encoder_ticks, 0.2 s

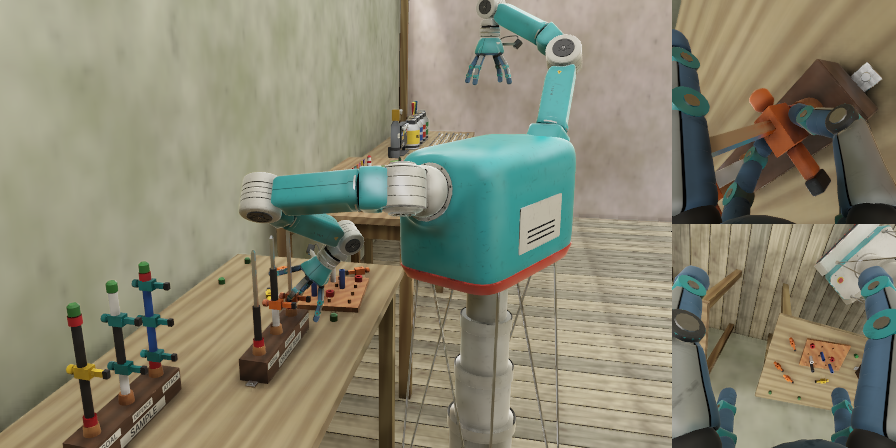R joints -1 144 17 67 141 -116 -91, 315 -480 615, 0 0 -100, 0 100 0, 126, tips 0 -73 123, 72 0 123, 0 72 123, -72 0 123. L joints 78 48 -106 125 -140 98 38, 404 276 104, 48 46 -74, 46 -86 -24, 17, tips 0 14 123, 84 0 118, 0 -16 123, -82 0 118. Torso joints 430. Base. Camera -726 1248 728, 68 -68 -28, -71 -70 -2
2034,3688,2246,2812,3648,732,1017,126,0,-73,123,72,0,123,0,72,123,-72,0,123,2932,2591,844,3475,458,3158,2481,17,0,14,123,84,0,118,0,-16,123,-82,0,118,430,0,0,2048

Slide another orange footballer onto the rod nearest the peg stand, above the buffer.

2035,3688,2246,2812,3648,732,1017,126,0,-73,123,72,0,123,0,72,123,-72,0,123,2933,2590,846,3476,463,3160,2480,19,0,15,123,85,0,118,0,-18,123,-82,0,119,430,0,0,2048
